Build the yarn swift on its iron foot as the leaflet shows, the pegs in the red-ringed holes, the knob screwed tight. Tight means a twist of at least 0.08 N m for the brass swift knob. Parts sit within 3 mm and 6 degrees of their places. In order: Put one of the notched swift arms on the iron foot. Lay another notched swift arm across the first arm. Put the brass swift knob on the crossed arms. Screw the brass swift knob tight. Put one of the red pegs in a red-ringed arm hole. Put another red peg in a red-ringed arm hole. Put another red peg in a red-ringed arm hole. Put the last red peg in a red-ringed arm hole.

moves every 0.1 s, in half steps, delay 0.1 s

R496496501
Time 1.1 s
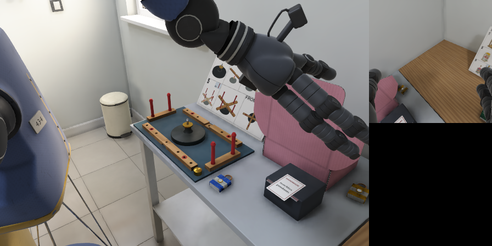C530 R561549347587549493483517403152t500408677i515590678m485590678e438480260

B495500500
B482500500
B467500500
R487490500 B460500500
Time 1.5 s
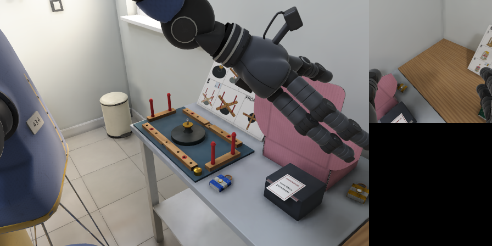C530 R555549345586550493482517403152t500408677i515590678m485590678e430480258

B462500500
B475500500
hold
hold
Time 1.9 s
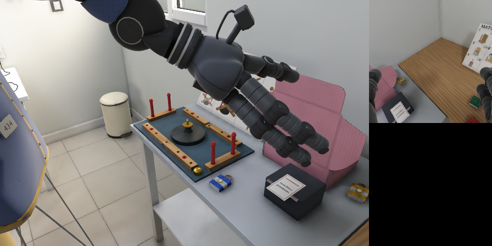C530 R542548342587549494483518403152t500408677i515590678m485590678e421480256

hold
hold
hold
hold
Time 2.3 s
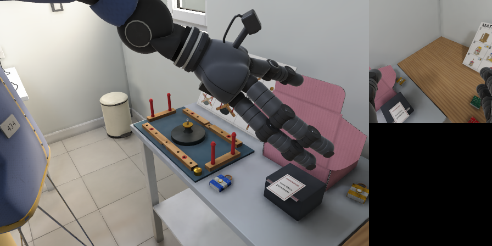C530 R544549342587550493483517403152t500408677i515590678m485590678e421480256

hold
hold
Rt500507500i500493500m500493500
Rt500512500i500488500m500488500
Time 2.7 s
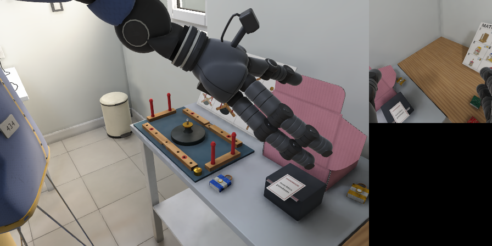C530 R544549342587550493483517403152t500408677i515590678m485590678e421480255

Rt500511500i500489500m500489500
Rt500509499i500490499m500490499
Rt500507499i500489499m500489499
Rt500506500i500489500m500489500
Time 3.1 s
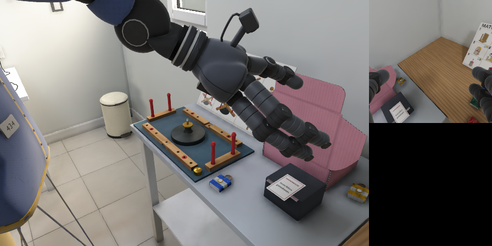C530 R544549342587550493483517403127t500424677i515573678m485573678e421480255

Rt500506500i500488500m500488500
Rt500507500i500487500m500487500
Rt500508500i500488500m500488500
Rt500508500i500488500m500488500
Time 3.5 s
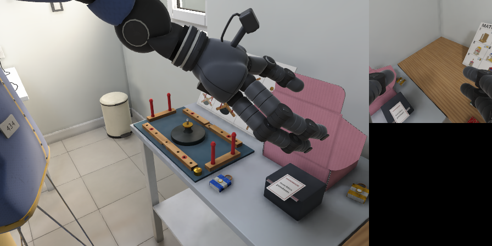C530 R544549342587550493483517403104t500432677i515558678m485558678e421480255

Rt500509500i500488500m500488500
Rt500509500i500488500m500488500
Rt500509500i500488500m500488500
Rt500510500i500488500m500488500
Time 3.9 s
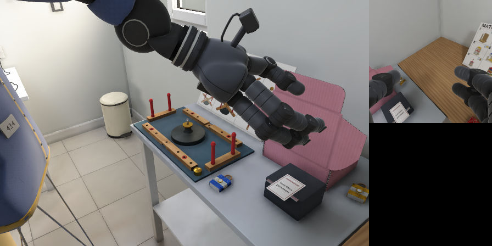C530 R544549342587550493483517403080t500442677i515544678m485544678e421480255

Rt500509500i500488500m500488500
Rt500511500i500488500m500488500
Rt500512500i500490500m500490500
Rt500512500i500495500m500495500
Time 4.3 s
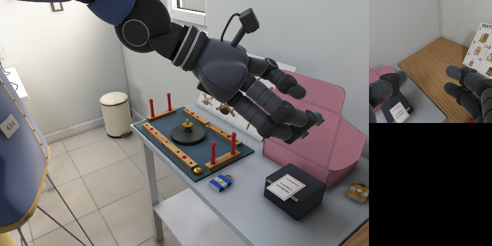C530 R544549342587550493483517403053t500455677i515530678m485530678e421480255

Rt500512500i500497500m500497500
Rt500512500
Rt500505499i500494499m500494499
Rt500502500i500499500m500499500
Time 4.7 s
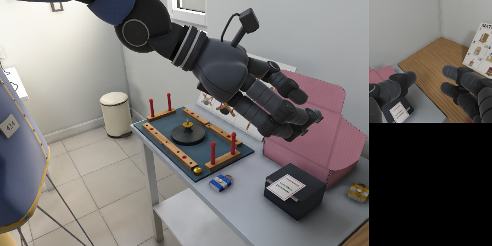C530 R544549342587550493483517403038t500468677i515528678m485528678e421480255

Rt500505499i500497499m500497499
Rt500513497i500493498m500493498
Rt500501500i500501500m500501500
Rt500498501i500503501m500503501
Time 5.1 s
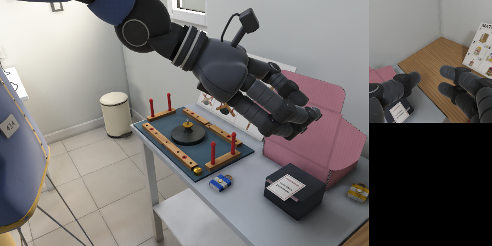C530 R544549342587550493483517403024t500476675i515522677m485522677e421480255

Rt500495502
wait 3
R496496501
R494494502
R492494503
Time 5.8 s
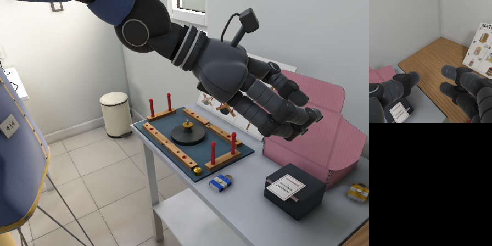C530 R543548342587550493483517403033t500471677i515526678m485526678e420480255

hold
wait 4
R496496500
R497496497
R496496495502502499500
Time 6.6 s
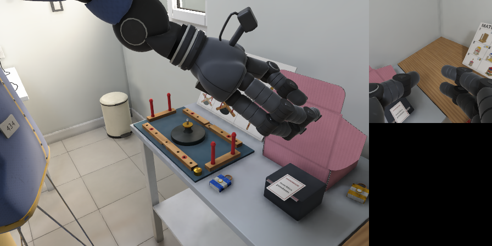C530 R543548342587550493483517403033t500471677i515526678m485526678e420480255

R495496493
R494496489504502500500
R495496487504504500500e489516483
R494496485504504500500e488512485
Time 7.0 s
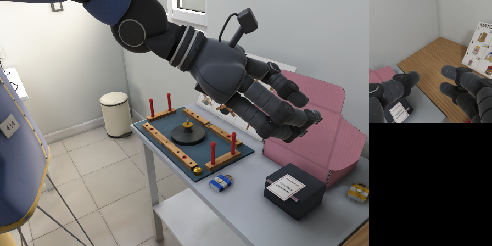C530 R543548340586550493482519404033t500471677i515526678m485526678e419482253

R493498486504504500500e489514483
R493498481506504500500e487522477
R492500477506506500500
R491500476506506500500
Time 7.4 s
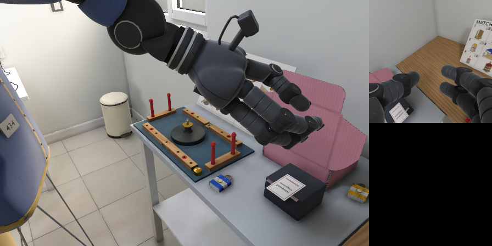C530 R542548336586550493478524405033t500471677i515526678m485526678e415484250

R491500476506506500500e485526476
R491500476509506501500e482526475
R491502476509506501500e481528473
R490502472509506501500e481532471
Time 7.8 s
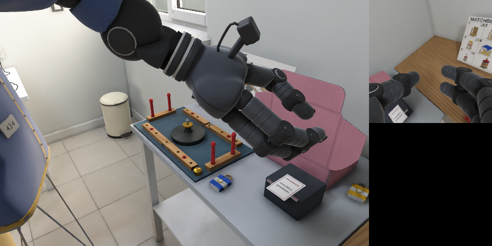C530 R540549330586551492474529408033t500471677i515526678m485526678e412488246

R490504472509508501500e481532471
R490506472511508500500e483536470
R490508472511508502500e482540468
R488508473511508502500e481542466
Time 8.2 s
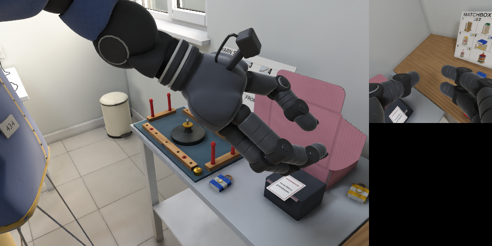C530 R539551325585552492470534411033t500471677i515526678m485526678e409492242

R488508473513508501500e480544469
R488510474513508501500e480542469
R488512474513506501500e482548468
R487516477513506501500e482550468
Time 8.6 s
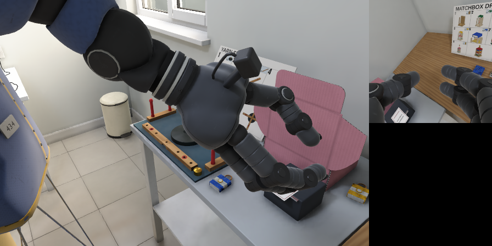C530 R537554318584554493465543417033t500471677i515526678m485526678e404501235

R488518479514506503500e484554470
R489518481516508503500e487554471
R490518485516508503500e489556470
R489520487516506503500e489560470
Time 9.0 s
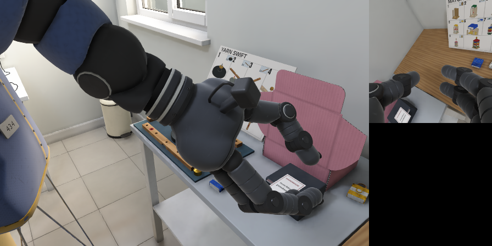C530 R535557313583556495461551423033t500471677i515526678m485526678e401507231

R490522489516506503500e491564471
R490522491517506505500e494562472
R490524497518504504500e495566474
R492524501518504504500
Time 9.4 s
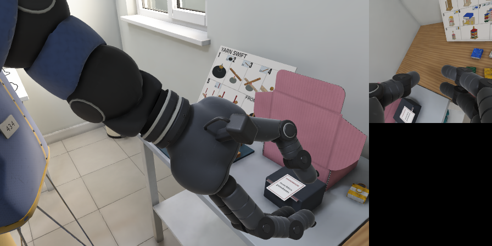C530 R533563310581559499456559433033t500471677i515526678m485526678e399520225

R491526505518504504500
R495526508517502505500
R494526513517502505500
R496526518519502506500
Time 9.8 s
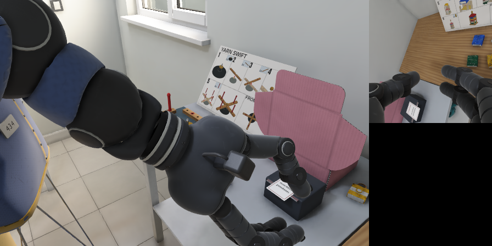C530 R532569311579561506453566442033t500471677i515526678m485526678e400532222

R496526523519502506500e512566487
R498526529518500504500e512570487
R499524532518498504500e516568492
R499520539517498506500e519556493
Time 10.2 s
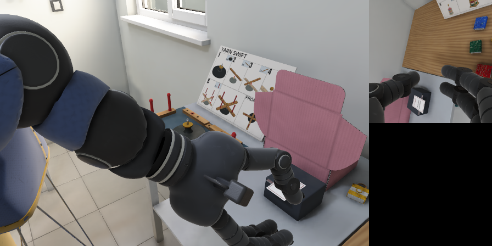C530 R532576315577562514451572452033t500471677i515526678m485526678e404546220

R499520543517498506500e520550497
R500520547517498506500e524542502
R501516549517496505500e520538501
R501516553515496505500e520532503
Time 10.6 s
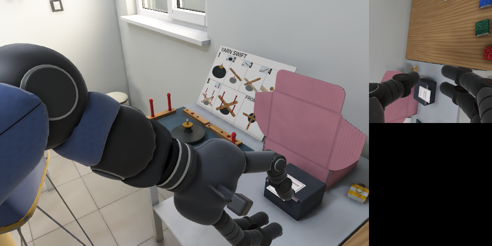C530 R532581324574563523448576461033t500471677i515526678m485526678e411558220

R498512558517494506500e525528504
R498514563515494507500e526528507
R498508563515494505500e524524508
R497508565513492506500
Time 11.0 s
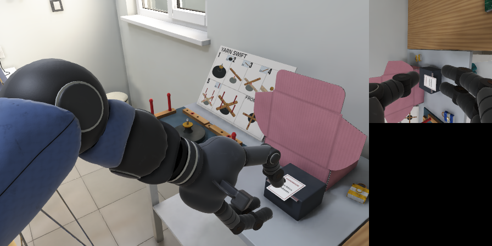C530 R532584334571563532446577466033t500471677i515526678m485526678e417565222

R497506567514492508500
R495502568513492506500e529506509
R494502570513492506500e522492509
R490496576513490506500e528492513
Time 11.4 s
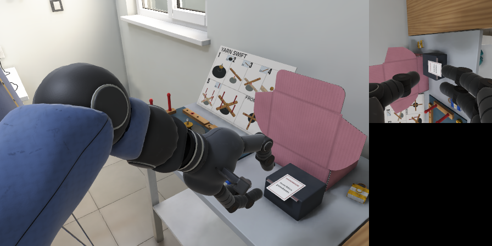C530 R532586348566563541444578471033t500471677i515526678m485526678e429572226

R488498583511490507500e543508518
R490496576508490505500e539504518
R489496573508490505500e537506518
R486494571508490505500e538502522
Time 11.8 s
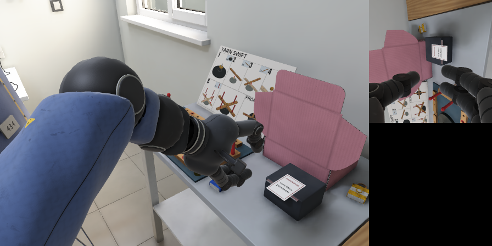C530 R530586362561562549443577473033t500471677i515526678m485526678e438574230

R484492572507490506500e540500521
R483490570505488507500e537492520
R483490568504488505500e536494521
R480488567504490505500e539494526
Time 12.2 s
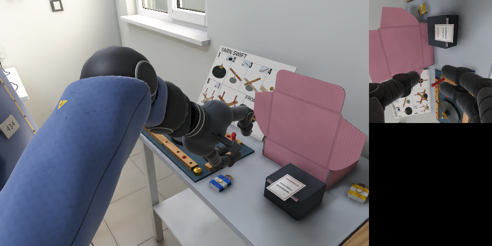C530 R527585378553563557441576472033t500471677i515526678m485526678e451573238

R479490565504490505500e538492527
R479490563501490504500e538486527
R478488561501490504500e536480527
R477488558500490504500e532480524
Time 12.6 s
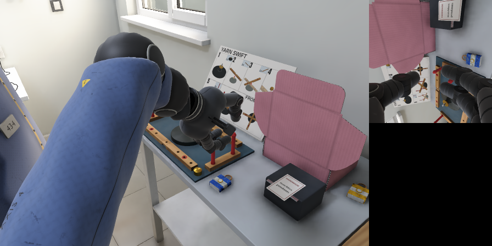C530 R523584392547563561441574469033t500471677i515526678m485526678e461570245

R476488556500492504500e530478523
R475490554499492503500e531482525
R476488551499492503500
R476488550497492503500e529474526
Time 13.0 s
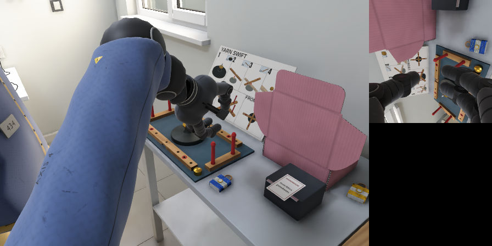C530 R518582403542565564441573465033t500471677i515526678m485526678e469566252

R477490547496492501500e524468523
R476490543496492501500e520470518
R475492541497494503500e521474522
R477494536494494502500e521474522
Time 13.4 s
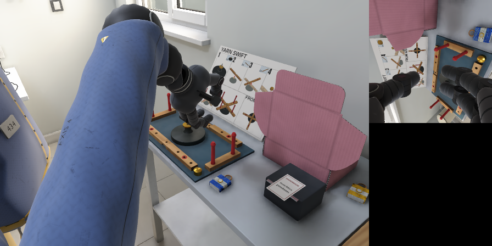C530 R514581412537567564442571460033t500471677i515526678m485526678e475558258

R477494536494494502500e520472525
R478492534496494501500e513472519
R480494531496496501500e511470519
R480492527496496500500e511472517
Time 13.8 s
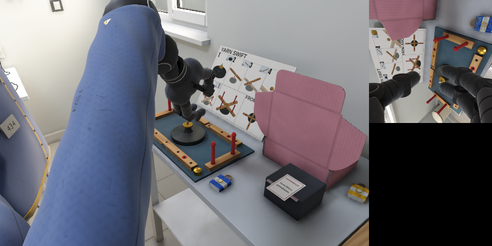C530 R510580419534569564442569456033t500471677i515526678m485526678e479551264

R480494527494496500500e513474519
R481496524494496502500e511476517
R482496521496496501500e506478515
R484494519496498500500e507480514
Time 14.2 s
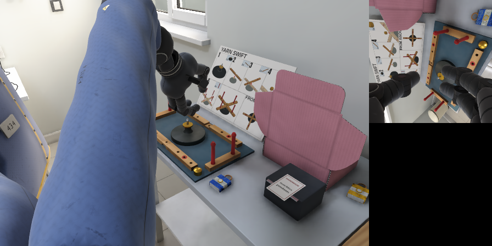C530 R506580424532572562443566452033t500471677i515526678m485526678e482545269

R485496518496498500500e506478517
R487498518496498500500e504480511
R487496516496498500500e503480509
R486496514496498500500e504484511
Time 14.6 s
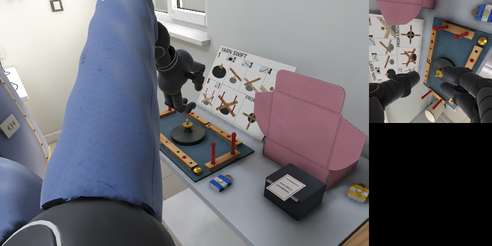C530 R504580427531574560444565449033t500471677i515526678m485526678e484540273

R489496510496498500500e501484508
R491498510e500490504
R491496510498500501500e500490504
R490496508498500501500e500492504
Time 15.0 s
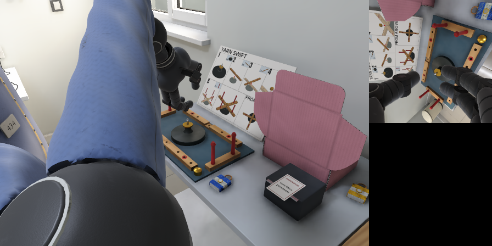C530 R502579429531575559444564447033t500471677i515526678m485526678e485536276

R492498507496498500500e501492502
R494498507e499492503
R493498505
hold
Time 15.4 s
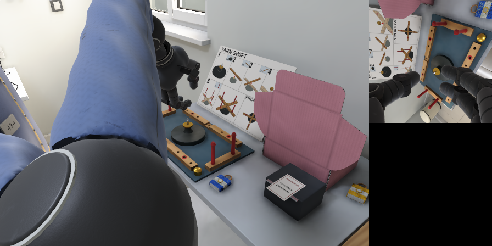C530 R501579430530576557445563445033t500471677i515526678m485526678e486533277

hold
R497498503
hold
hold
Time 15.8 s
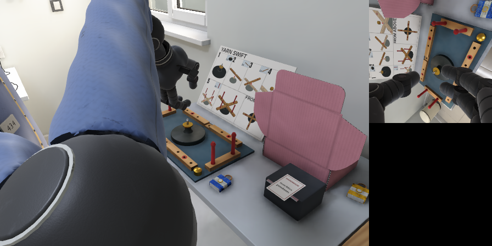C530 R501579431530576557445563445033t500471677i515526678m485526678e486533278

hold
R503508525497502503500
R509520548493502505500
R518536577486504509500
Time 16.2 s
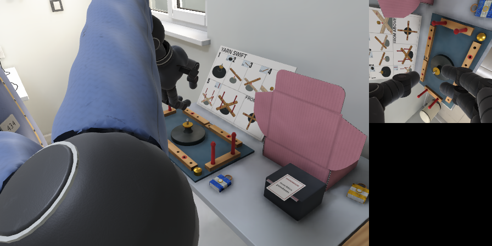C530 R501581433529577556443561445033t500471677i515526678m485526678e490532284

R521542590483506513500e550458618
R522546599478508515500e536416632
R522542594476510515500e524408640
R522540594476510515500e528438650
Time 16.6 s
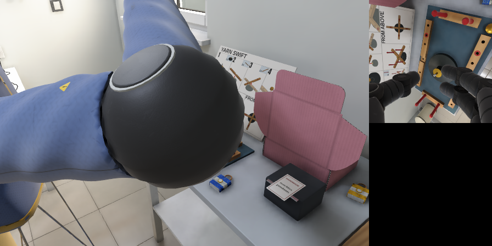C530 R506591452523587544436548440033t500471677i515526678m485526678e498518312

R523542592476510515500e530472651
R523544592474510516500e527486659
R522544594474512516500e519492666
R523544596473512514500
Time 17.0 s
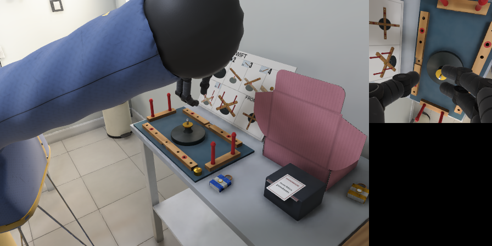C530 R511600470514595526427528438033t500471677i515526678m485526678e503513345

R523544596474512512500
R521546597476510511500e489498666
R521546592480508510500e474486659
R519544580485506506500e470490637
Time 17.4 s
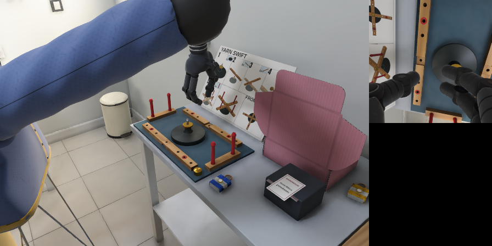C530 R516610490504600508420508441033t500471677i515526678m485526678e501512380

R513542557490504502500e474496597
R507534531496502500500e483498558
R502516512e493498522
Re500502504
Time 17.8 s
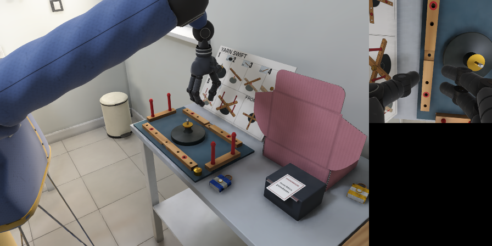C530 R519619500502600501418502442033t500471677i515526678m485526678e496511394

hold
hold
hold
hold
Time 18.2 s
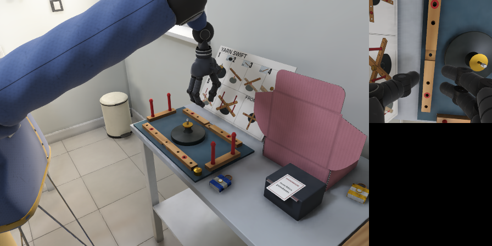C530 R519619500502600502418503442033t500471677i515526678m485526678e496511394

R498500501
R500500500
hold
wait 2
R493516509e495500517
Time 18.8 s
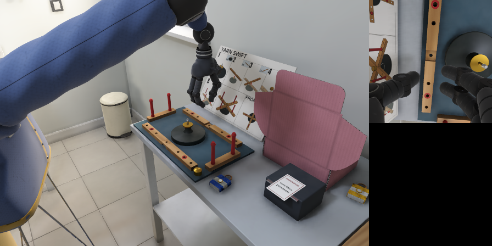C530 R519619500502600502418503442033t500471677i515526678m485526678e497511394

R489536517500502500500e491498529
R486556525e496516536
R485564529500502500500e504538535
R486566526
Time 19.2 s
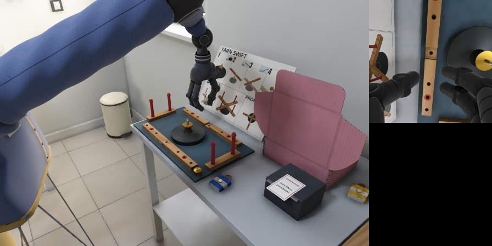C530 R517628504502600501418502443033t500471677i515526678m485526678e496513400

R488558524
R490552514
R494542507
R494532502
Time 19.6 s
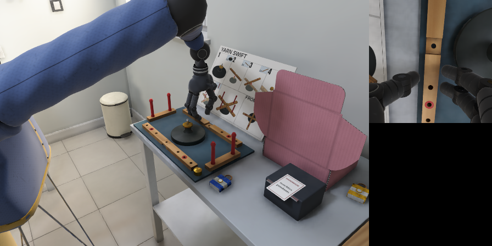C530 R515640507502600501417502444033t500471677i515526678m485526678e497521404

R496522501
R498512501
hold
hold
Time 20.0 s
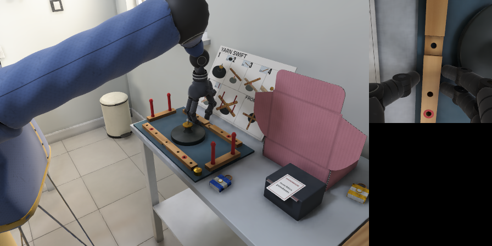C530 R515644508502600501418502443033t500471677i515526678m485526678e498523404

Ri500501500m500501500
Rt500505500i500496500m500496500
hold
Rt500505500
R498500501t500505500i500495500m500495500
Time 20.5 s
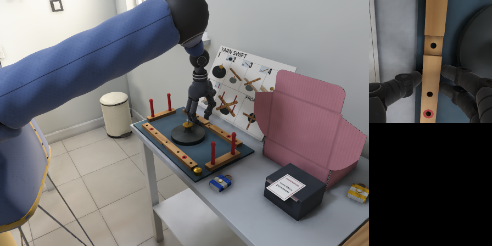C530 R515644508502600501418502443027t500475677i515525678m485525678e498523404

Rt500501500i500499500m500495500
Rt500501500m500499500
Rt500511496i500492497m500492497
Rt500522491i500484494m500484494
R498498501t500528486i500478491m500478491
R497478499t500527487
R492458496t500526488i500478492m500478492
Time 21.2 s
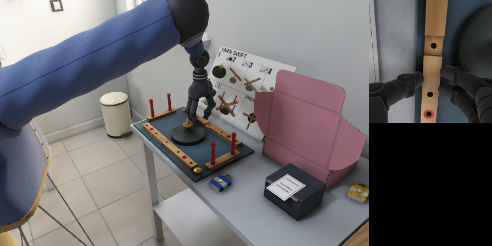C530 R515644507502600501418502443022t500479676i515523678m485523678e498522404

R473438484
R455432470e494454466
R440432460e495452457
R435436458e496456455
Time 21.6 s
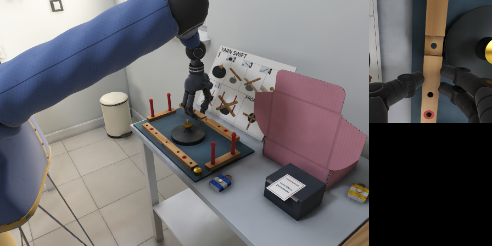C530 R509632503502600502418503443022t500479676i515523678m485523678e497513396

R435442456e497462456
R437452457e496468461
R447474466
R463496480
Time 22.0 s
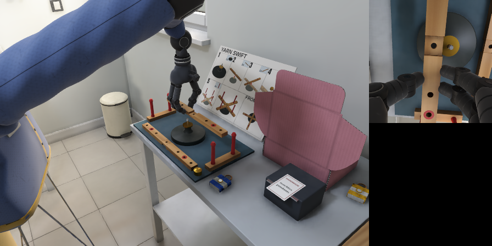C530 R498623495503600502418503443022t500479676i515523678m485523678e496506389

R479506491
hold
hold
hold
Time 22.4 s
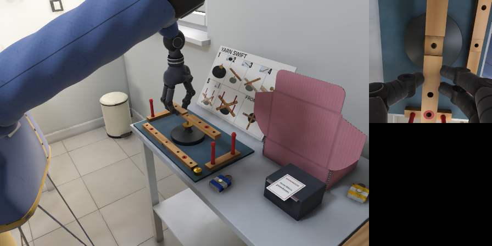C530 R493623492502600502418503443022t500479676i515523678m485523678e497506386

R498500501
R499504503498500501500
R498506505
R498504505
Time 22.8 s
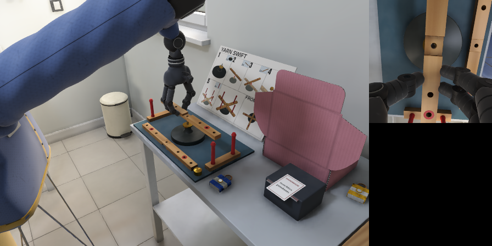C530 R493624492501600501418502443022t500479676i515523678m485523678e497507387

R499502503
R498500501
R498502501
R498506501
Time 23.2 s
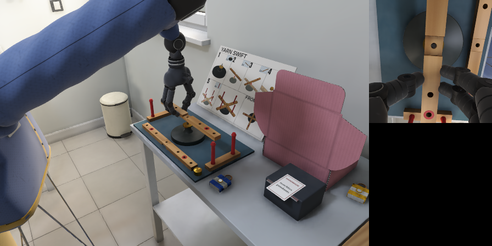C530 R493625492501600501418502443022t500479676i515523678m485523678e497507388

R498508501
R496508501
R496506501
R496508501
